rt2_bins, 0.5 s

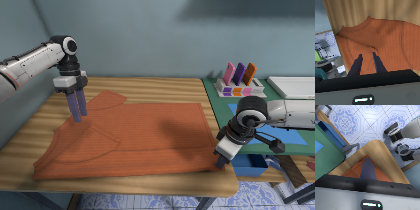R 409 -208 824, 0 0 -100, -71 71 0, 0. L 550 325 902, -29 0 -96, 96 1 -29, 40. Base. Head 2 42. Camera 153 3 1329, 74 3 -67, 4 -100 0

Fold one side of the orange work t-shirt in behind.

0 128 128 126 128 128 128 255 128 128 128 128 128 128 176 128 128 128 128 128
